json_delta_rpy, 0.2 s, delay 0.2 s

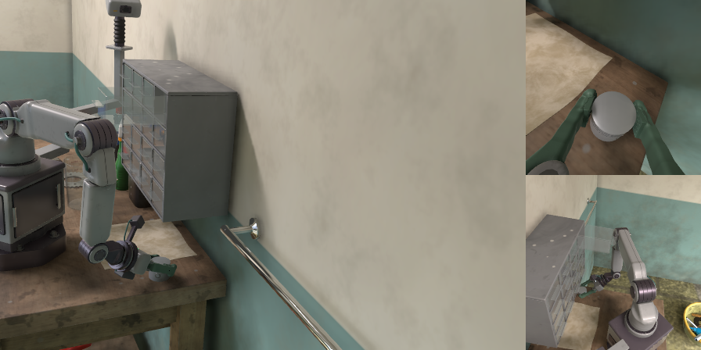R 378 46 30, 31 81 -50, 93 -36 0, 46. Camera 903 -987 703, -26 90 -34, 95 31 10

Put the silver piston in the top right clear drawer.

{"arm": {"position": {"x": -4.5, "y": -17.3, "z": 28.0}, "rotation": {"roll": -0.3, "pitch": -0.4, "yaw": 0.6}, "grip": 0.36}}
